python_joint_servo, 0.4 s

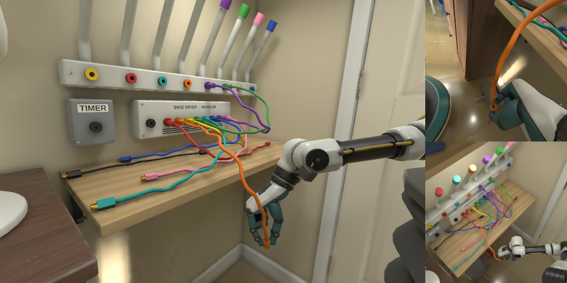R joints -25 51 118 51 -51 3, 309 -336 651, -21 12 -97, 93 32 -17, 4, tips 15 33 124, 16 58 125, 6 45 63, -10 42 56, -22 41 51. Torso joints 255. Base. Camera 258 113 979, 40 -90 -20, -91 -41 3
arm.servo_j([-0.429, 0.888, 2.067, 0.897, -0.887, 0.056])
arm.gripper.move(0.004)
arm.move_thumb(0.015, 0.033, 0.124)
arm.move_index(0.016, 0.058, 0.125)
arm.move_middle(0.006, 0.045, 0.063)
arm.move_ring(-0.010, 0.042, 0.056)
arm.move_little(-0.022, 0.041, 0.051)
torso.move(0.255)
base.move(0.000, 0.000, 0.000)

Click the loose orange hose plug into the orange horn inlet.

arm.servo_j([-0.329, 1.146, 2.339, 0.891, -1.203, 0.290])
arm.gripper.move(0.000)
arm.move_thumb(0.019, 0.067, 0.108)
arm.move_index(0.023, 0.026, 0.107)
arm.move_ring(-0.011, 0.042, 0.056)
arm.move_little(-0.021, 0.041, 0.051)
